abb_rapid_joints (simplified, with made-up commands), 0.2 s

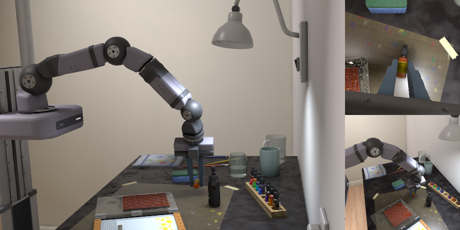R joints -6 67 70 25 47 69, 562 141 41, -5 31 -95, 99 16 0, 22. Torso joints 860. Camera 958 -1410 524, -29 95 -15, 96 28 -5
MoveAbsJ [-6.4,67.1,70.0,25.2,46.8,69.4], v10, fine, tool0;
g_MoveTo 21.5;
Set_torso [860.4];

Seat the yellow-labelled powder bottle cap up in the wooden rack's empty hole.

MoveAbsJ [-5.6,69.0,67.3,23.6,50.3,62.6], v80, fine, tool0;
g_MoveTo 18.4;
